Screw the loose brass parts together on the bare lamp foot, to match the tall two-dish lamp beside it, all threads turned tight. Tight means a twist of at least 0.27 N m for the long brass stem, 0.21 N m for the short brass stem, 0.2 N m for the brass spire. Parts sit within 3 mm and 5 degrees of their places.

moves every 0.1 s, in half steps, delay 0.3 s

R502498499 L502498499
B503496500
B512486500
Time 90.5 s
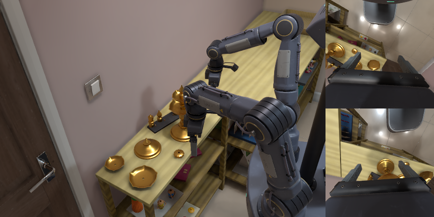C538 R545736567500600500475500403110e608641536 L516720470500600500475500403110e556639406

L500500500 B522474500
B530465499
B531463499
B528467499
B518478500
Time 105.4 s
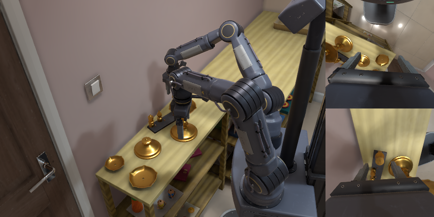C538 R498763604500600500582500443066e565668587 L506720492500600500475500403110e545639428

hold
hold
R501496497
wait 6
R503510498500500500480
R503526498
R503540498
R501544497
R501538497
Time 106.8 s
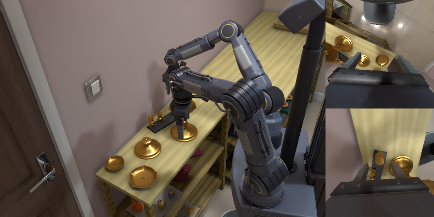C538 R498765604500600500582500443066e564669588 L506720492500600500475500403110e545639428

R501524497
R502512499
hold
hold
hold
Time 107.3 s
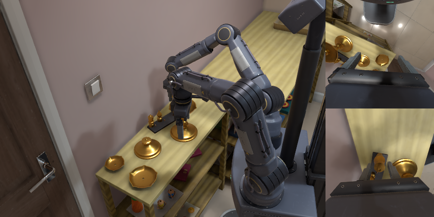C538 R498774604500600499582500443046e562673589 L506720492500600500475500403110e545639428

R501496497500500500460
R501498497500500500460
R501498497501500502460
hold
R502496499500500500460
R502498499500500500470
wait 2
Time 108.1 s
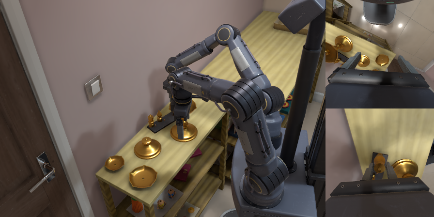C538 R498775604500600500582500443030e562673589 L506720492500600500475500403110e545639428

R502490499
R502480499
R497464495502496499500
R488454489500490500500
R471442481500484500500
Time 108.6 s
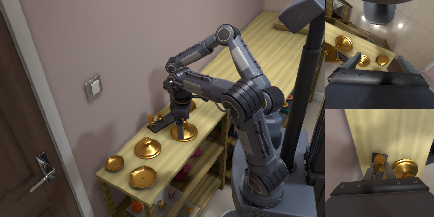C538 R498773604500600500582500443030e562672589 L506720492500600500475500403110e545639428

R454432470500476500500
R438426457500470500500
R434428448500468500500
R438436435501468502500
R448450424501468502500
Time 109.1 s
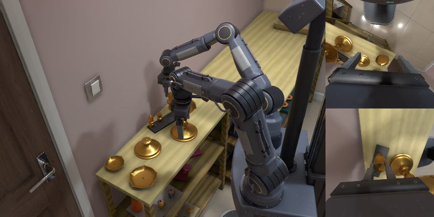C538 R489758599500600500591499458030e559669585 L506720492500600500475500403110e545639428

R462468410500468500500
R478488397500468500500
R487508393500468500500e478500481
R487518393498468501500
R479522396498468501500
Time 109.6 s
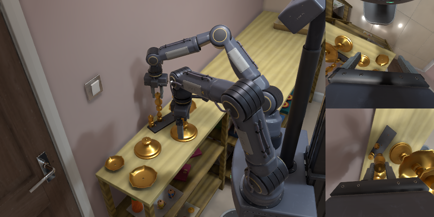C538 R476748580500600500599500484030e552668579 L506720492500600500475500403110e545639428

R463518397500468500500
R452514405500468500500
R448510417500472500500
R456508438501478502500
R469506461499484503500
